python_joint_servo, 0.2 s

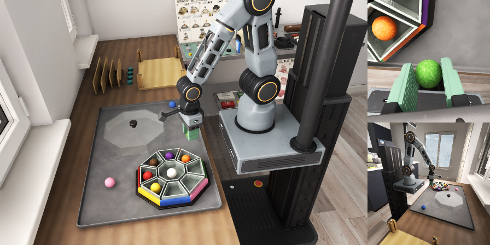R joints -12 4 144 -1 33 -3, 324 55 97, 0 -1 -100, 27 -96 1, 32. Torso joints 434. Base. Camera 419 869 753, -7 -80 -59, -99 12 -5
arm.servo_j([-0.211, 0.063, 2.505, -0.016, 0.572, -0.052])
arm.gripper.move(0.032)
torso.move(0.434)
base.move(0.000, 0.000, 0.000)

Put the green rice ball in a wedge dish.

arm.servo_j([-0.415, 0.119, 2.435, 0.001, 0.584, 0.138])
arm.gripper.move(0.031)
